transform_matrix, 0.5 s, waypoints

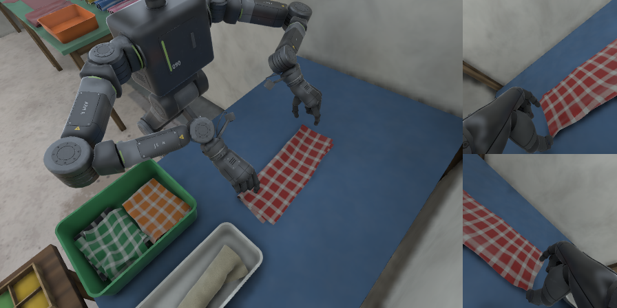R 484 -180 72, 9 0 -100, 99 7 9, 42, tips 15 8 125, 15 85 125, 6 44 74, -10 40 66, -21 39 59. L 482 163 70, 8 0 -100, -100 0 -8, 42, tips 15 -8 124, 15 -86 125, 6 -44 74, -10 -41 66, -21 -39 59. Base. Camera 778 -454 740, -48 39 -79, 74 66 -12
right matrix: -0.070 0.994 0.086 0.484 0.998 0.070 0.002 -0.180 -0.004 0.086 -0.996 0.072; gripper: 0.042; thumb: 0.015 0.008 0.125; index: 0.015 0.085 0.125; middle: 0.006 0.044 0.074; ring: -0.010 0.040 0.066; little: -0.021 0.039 0.059
left matrix: 0.003 -0.997 0.083 0.482 -1.000 -0.003 0.002 0.163 -0.002 -0.083 -0.997 0.070; gripper: 0.042; thumb: 0.015 -0.008 0.124; index: 0.015 -0.086 0.125; middle: 0.006 -0.044 0.074; ring: -0.010 -0.041 0.066; little: -0.021 -0.039 0.059
base: 0.000 0.000 0.000

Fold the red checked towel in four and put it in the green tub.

right matrix: -0.618 0.786 0.033 0.506 0.786 0.618 0.021 -0.118 -0.004 0.039 -0.999 0.088; middle: 0.006 0.044 0.075
left matrix: 0.056 -0.998 0.040 0.508 -0.998 -0.056 0.005 0.227 -0.003 -0.040 -0.999 0.094; middle: 0.006 -0.043 0.073; ring: -0.010 -0.041 0.065
